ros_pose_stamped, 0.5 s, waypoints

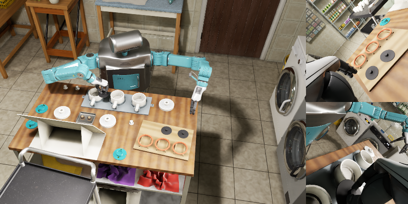R 424 -153 105, 1 1 -100, 5 100 1, 4, tips 16 33 124, 16 59 125, 7 45 62. L 639 404 152, 1 0 -100, -90 43 0, 96, tips 15 11 123, 21 -105 125, 4 -105 125. Base. Camera 1805 5 1418, -69 9 -72, 10 99 2
right_pose: {position: {x: 0.4244, y: -0.1533, z: 0.1050}, orientation: {x: 0.026, y: 1.000, z: 0.004, w: 0.005}}
right_gripper: {position: 0.0037}
right_thumb: {thumb_x: 0.0155, thumb_y: 0.0332, thumb_z: 0.1238}
right_index: {index_x: 0.0165, index_y: 0.0591, index_z: 0.1251}
right_middle: {middle_x: 0.0066, middle_y: 0.0448, middle_z: 0.0624}
left_pose: {position: {x: 0.6392, y: 0.4044, z: 0.1523}, orientation: {x: -0.532, y: 0.847, z: 0.000, w: 0.003}}
left_gripper: {position: 0.0960}
left_thumb: {thumb_x: 0.0149, thumb_y: 0.0110, thumb_z: 0.1234}
left_index: {index_x: 0.0211, index_y: -0.1046, index_z: 0.1246}
left_middle: {middle_x: 0.0042, middle_y: -0.1047, middle_z: 0.1252}
base: {forward: 0.0000, left: 0.0000, turn_left: 0.000}

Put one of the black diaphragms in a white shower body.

right_pose: {position: {x: 0.3745, y: -0.2118, z: 0.0962}, orientation: {x: -0.052, y: 0.999, z: -0.001, w: 0.000}}
right_gripper: {position: 0.0000}
right_thumb: {thumb_x: 0.0163, thumb_y: 0.0432, thumb_z: 0.1210}
right_index: {index_x: 0.0178, index_y: 0.0489, index_z: 0.1217}
right_middle: {middle_x: 0.0065, middle_y: 0.0443, middle_z: 0.0631}
left_pose: {position: {x: 0.6394, y: 0.4041, z: 0.1525}, orientation: {x: -0.531, y: 0.847, z: 0.001, w: 0.002}}
left_thumb: {thumb_x: 0.0159, thumb_y: 0.0115, thumb_z: 0.1228}
left_index: {index_x: 0.0211, index_y: -0.1045, index_z: 0.1248}
left_middle: {middle_x: 0.0034, middle_y: -0.1053, middle_z: 0.1252}
base: {forward: -0.0005, left: 0.0000, turn_left: -0.001}
